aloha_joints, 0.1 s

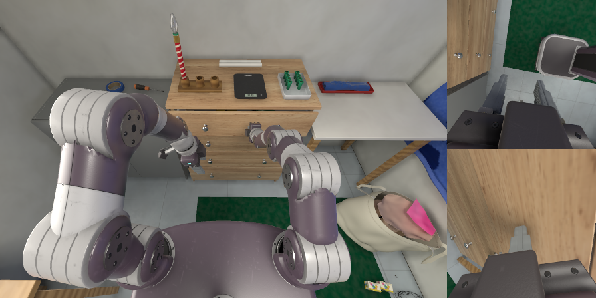R joints -3 58 51 38 -6 -22 -83, 693 -149 52, 82 8 -56, 57 0 83, 0. L joints -9 -2 46 103 28 29 -105, 372 86 204, 6 -24 -97, -100 0 -6, 50. Torso joints 737. Base. Head 0 55. Camera 10 0 825, 57 0 -82, 0 -100 0
[-0.161, -0.029, 0.806, 1.803, 0.484, 0.513, -1.839, 0.53, -0.049, 1.006, 0.890, 0.663, -0.108, -0.391, -1.442, 0.00, 0.737, 0.000, 0.000, 0.000, 0.001, 0.961]

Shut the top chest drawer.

[-0.160, -0.023, 0.805, 1.797, 0.482, 0.516, -1.838, 0.53, -0.045, 1.079, 0.830, 0.609, -0.137, -0.376, -1.421, 0.00, 0.737, 0.000, 0.000, 0.000, 0.003, 0.961]
